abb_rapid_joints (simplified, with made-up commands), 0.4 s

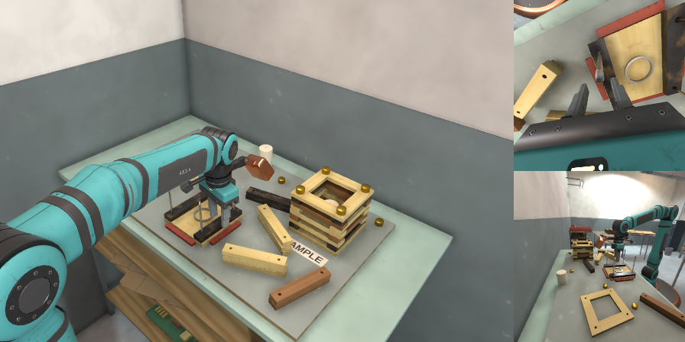R joints -23 -7 113 0 74 25, 537 206 81, 0 0 -100, 4 100 0, 41. Base. Camera 43 -439 789, 58 59 -57, 73 -69 2
MoveAbsJ [-23.3,-6.6,112.8,0.1,73.5,25.3], v10, fine, tool0;
g_MoveTo 41.3;
Set_base [0.0,0.0,0.0];

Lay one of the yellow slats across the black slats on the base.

MoveAbsJ [-18.8,-8.9,113.2,-0.4,75.4,40.1], v150, fine, tool0;
